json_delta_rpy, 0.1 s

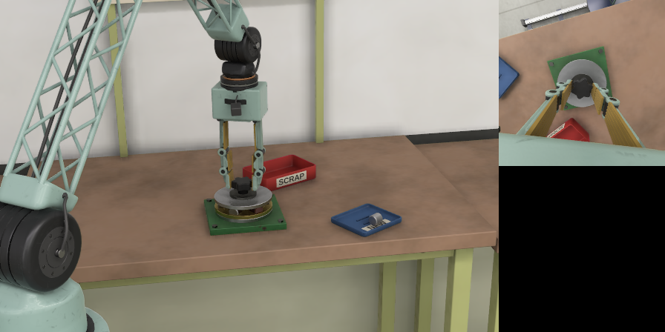R 762 17 105, 0 0 -100, -28 96 0, 53. Base. Camera -859 -988 871, 80 48 -36, 51 -86 -3

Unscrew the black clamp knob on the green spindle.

{"arm": {"rotation": {"roll": 0.0, "pitch": 0.0, "yaw": 2.0}, "grip": 0.24}}
